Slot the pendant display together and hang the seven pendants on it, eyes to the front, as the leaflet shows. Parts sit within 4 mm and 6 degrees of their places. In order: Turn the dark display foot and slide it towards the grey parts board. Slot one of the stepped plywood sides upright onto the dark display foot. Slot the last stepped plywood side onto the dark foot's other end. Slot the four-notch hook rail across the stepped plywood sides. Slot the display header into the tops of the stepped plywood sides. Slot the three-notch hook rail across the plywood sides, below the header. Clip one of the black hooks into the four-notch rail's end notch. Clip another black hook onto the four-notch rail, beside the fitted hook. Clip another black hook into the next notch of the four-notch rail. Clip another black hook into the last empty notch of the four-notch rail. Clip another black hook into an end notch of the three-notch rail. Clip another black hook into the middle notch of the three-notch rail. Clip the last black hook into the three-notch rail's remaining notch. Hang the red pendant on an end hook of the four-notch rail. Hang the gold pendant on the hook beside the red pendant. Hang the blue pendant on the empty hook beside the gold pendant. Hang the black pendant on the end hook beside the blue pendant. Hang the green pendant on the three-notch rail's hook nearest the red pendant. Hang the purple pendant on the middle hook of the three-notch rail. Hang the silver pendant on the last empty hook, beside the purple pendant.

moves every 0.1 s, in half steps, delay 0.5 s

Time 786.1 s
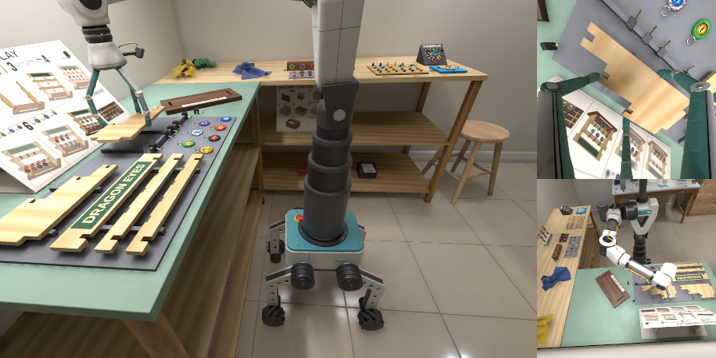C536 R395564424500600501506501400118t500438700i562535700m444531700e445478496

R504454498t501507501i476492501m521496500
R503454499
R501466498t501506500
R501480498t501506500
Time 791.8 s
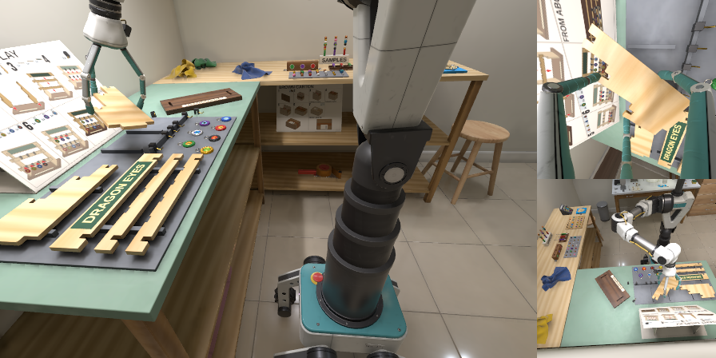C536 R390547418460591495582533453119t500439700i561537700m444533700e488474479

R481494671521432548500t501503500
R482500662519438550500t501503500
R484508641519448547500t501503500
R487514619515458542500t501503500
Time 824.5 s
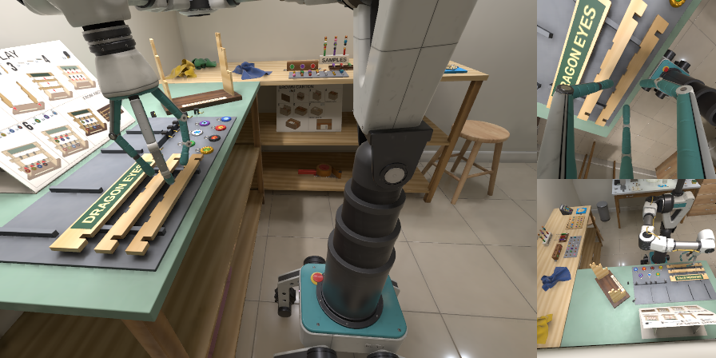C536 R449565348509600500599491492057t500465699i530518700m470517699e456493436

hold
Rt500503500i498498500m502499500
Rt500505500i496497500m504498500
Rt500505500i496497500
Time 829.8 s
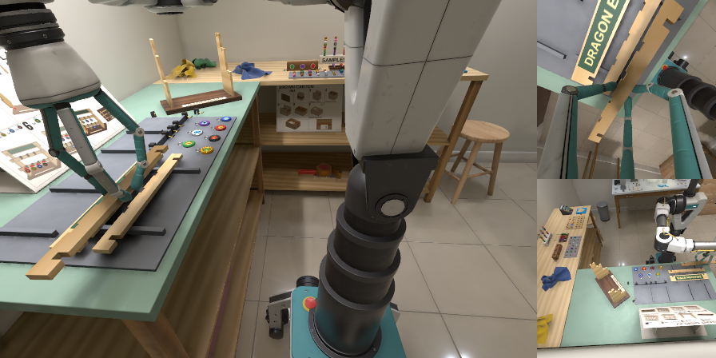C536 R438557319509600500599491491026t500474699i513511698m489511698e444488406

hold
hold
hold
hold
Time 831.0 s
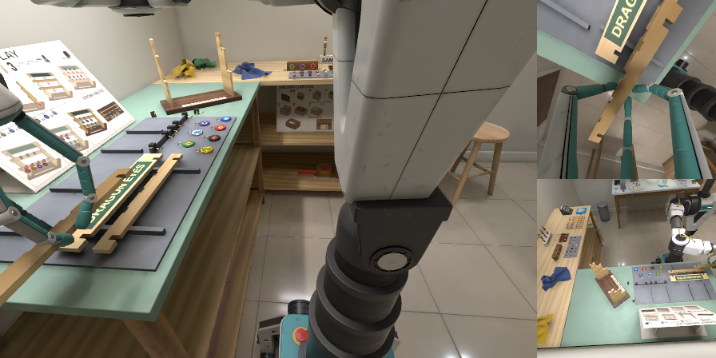C536 R432557305509600500599491490026t500474699i513510698m489510698e438489393

R491478627472484520500
R490474660466482525500
R491470680463482530500
R493470691464482536500
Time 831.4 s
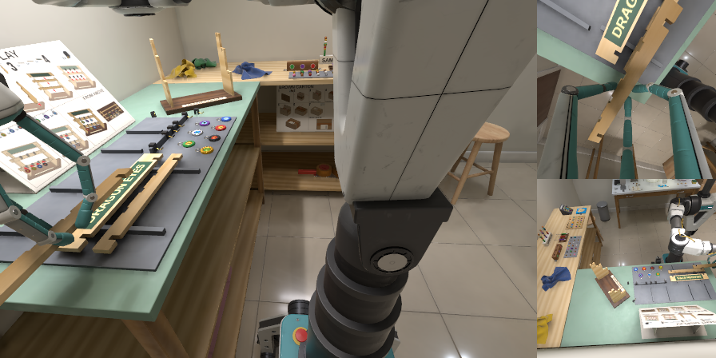C536 R431557307508600498599492492026t500474699i513510698m489510698e439489397

R495470695464484538500m502491498
R497474699468486544500
R498476702470490545500
R500478706475494548500
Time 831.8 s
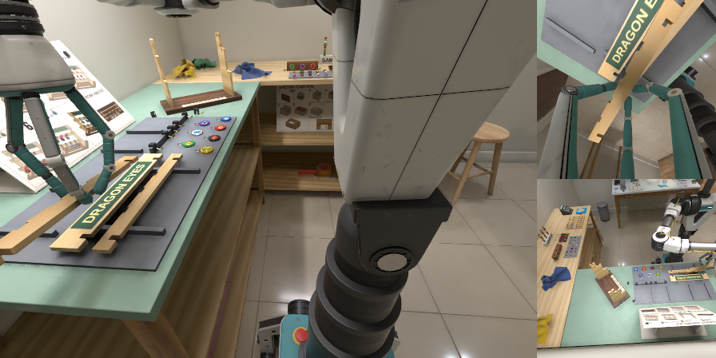C536 R429554328497598481600503501026t500474699i513510698m489510698e457492426

R502480707477500552500i497496499m505494498
R506484708483508554500e762444514
R508486709486514556500e738442488
R512490706492524558500
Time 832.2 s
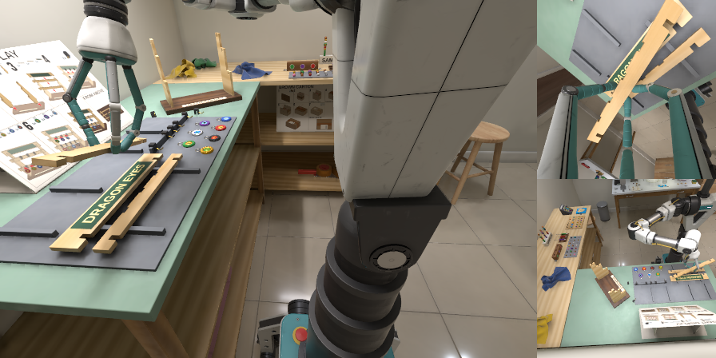C536 R426549358479590461597525506026t500474699i513510698m488510698e498494453

R515492706499532558500
R520494702508544556500
R522494699515554556500e652528444
R524496688520564552500
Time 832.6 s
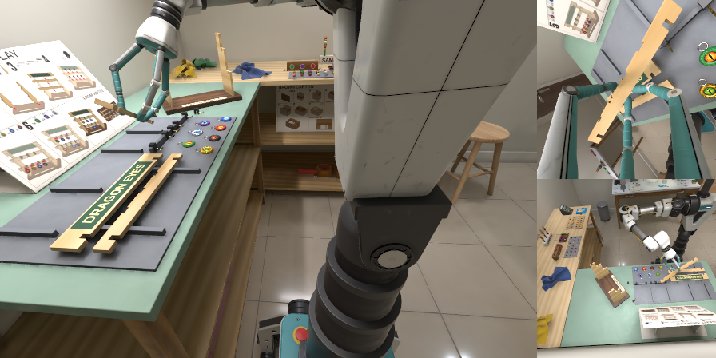C536 R425546388456576451587550501026t500474699i513511698m489511698e539487458

R525498677526570547500m503492498
R522498660531576540500
R519496646534578535500
R514496635536580532500e492482504
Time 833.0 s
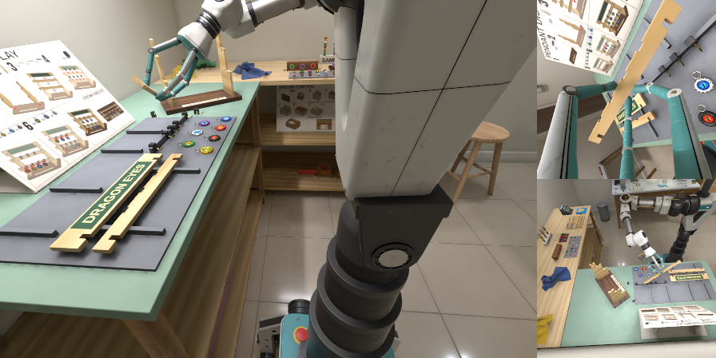C536 R425544421427558463566574486026t500474699i513511698m489511698e566483451

R511498629539580529500e456482526
R509502622539582524500e420500542
R508508619537584520500
R507516611534584518500
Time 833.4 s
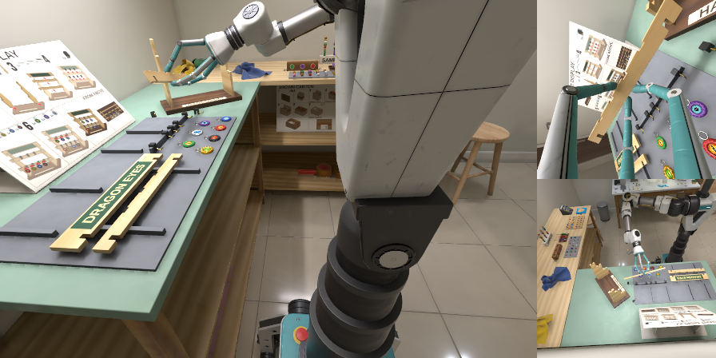C536 R427543450409541503539589477026t500474699i513511698m489510698e579487445

R507520604529582515500
R505522585525572512500
R503520570519562511500
R502516550515548510500
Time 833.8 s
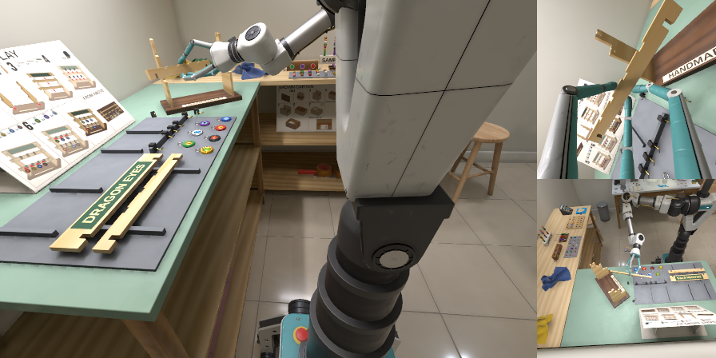C536 R429542474415523547518597483026t500474699i513511698m489510698e570485450

R499512533509536508500i498495498m503491498
R500506517
R500500507
hold
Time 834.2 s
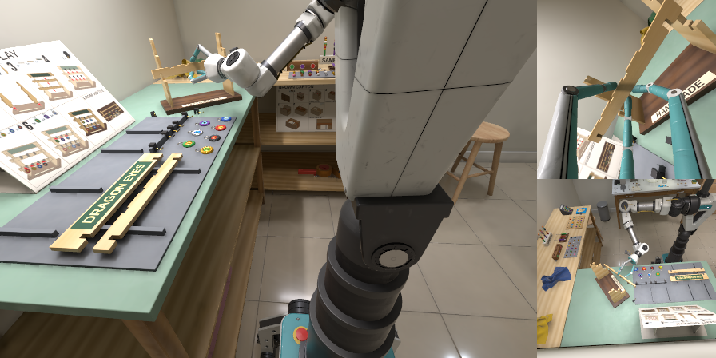C536 R431546492439509579506600492026t500474699i513511698m489510698e548491457

hold
hold
hold
hold
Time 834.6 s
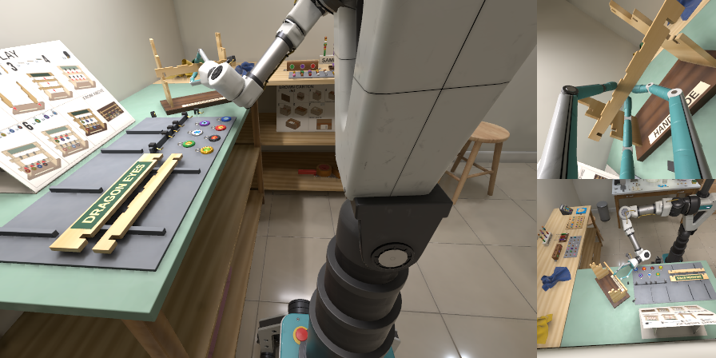C536 R432547497452504588502600496026t500474699i513510697m489510698e538493458

hold
hold
hold
hold
R502496497i499495500m503491498
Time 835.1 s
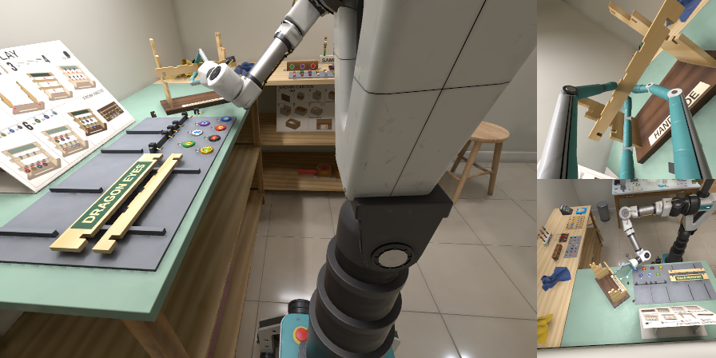C536 R432547497452504588501600496026t500474699i513510697m489510698e537493458

hold
R502494497
hold
hold
R502496497
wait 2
R497504505502502501500
R490512515502504501500
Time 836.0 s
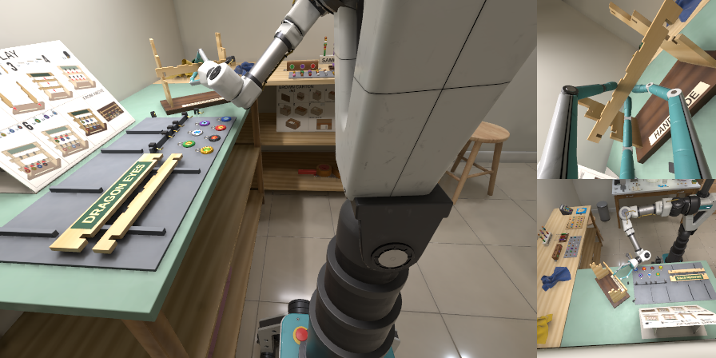C536 R432547497452504588501600496026t500474699i513510698m489510698e537493458

R485520519502506501500
R486526520
R492528512
R497528505
R500522500
R501512498
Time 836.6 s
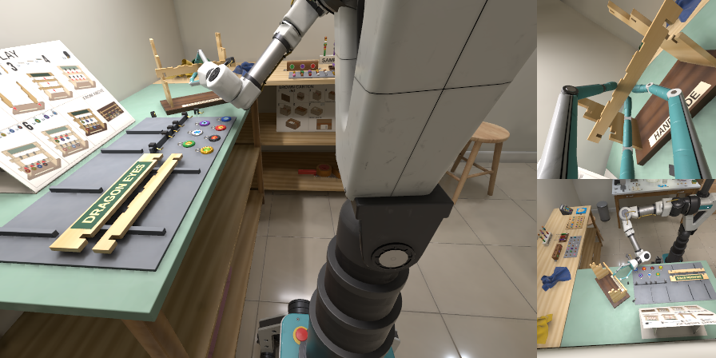C536 R431549499454504589501600496026t500474699i513510698m489510698e535494458

hold
hold
hold
hold
